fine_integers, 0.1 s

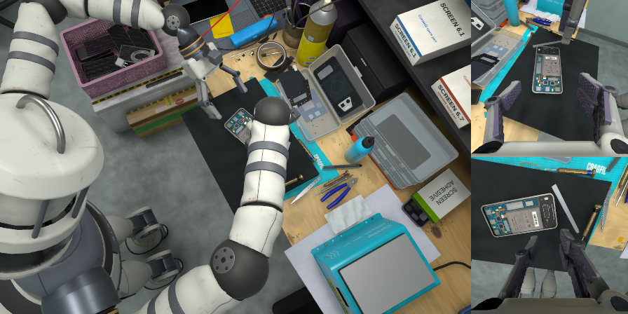R 478 23 101, -1 0 -100, 20 -98 0, 36. L 465 180 96, 21 -75 -63, -93 -36 12, 94. Camera 313 -166 928, 12 24 -96, 89 -45 0
47829,2304,10071,-31259,-3117,93,3621,46523,18011,9631,20322,-13073,8579,9401

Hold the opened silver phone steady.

47823,2285,10056,-31240,-3165,-12,3622,46471,18016,9687,20370,-13059,8621,9400
